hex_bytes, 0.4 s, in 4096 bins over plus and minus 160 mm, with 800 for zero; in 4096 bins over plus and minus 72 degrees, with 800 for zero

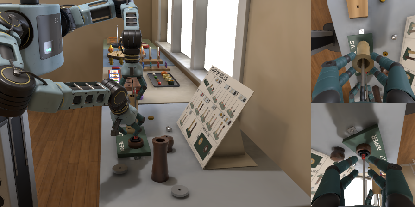R -81 439 1071, 21 76 61, -95 0 32, 22, tips 18 -19 131, 19 19 131, -19 19 131, -19 -19 131. L -87 370 1244, 0 100 0, 100 0 3, 30, tips 19 23 130, 19 -23 130, -19 -23 130, -19 23 130. Base. Camera 542, 0 31 95, 100 -1 0

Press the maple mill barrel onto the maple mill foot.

800800800800800800CD18008008008008008008008008008008008008008017FC800800800DDE800800800800800800800800800800800800800800800
